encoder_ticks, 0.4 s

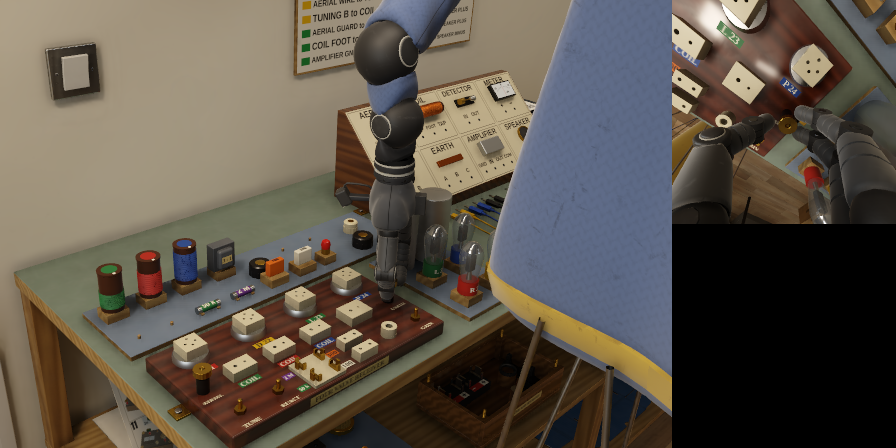R joints 97 23 -132 125 -55 -15 -122, 514 -109 66, -1 -3 -100, 60 -80 1, 24, tips 0 -24 177, 15 23 178, -15 22 178. Torso joints 853. Base. Camera -166 665 670, 65 -62 -44, -68 -73 4
3154,2311,544,3474,1426,1877,657,24,0,-24,177,15,23,178,-15,22,178,853,0,0,2048

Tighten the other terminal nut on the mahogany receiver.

3182,2295,513,3484,1456,1883,211,24,0,-24,177,15,23,178,-15,22,178,846,0,0,2048
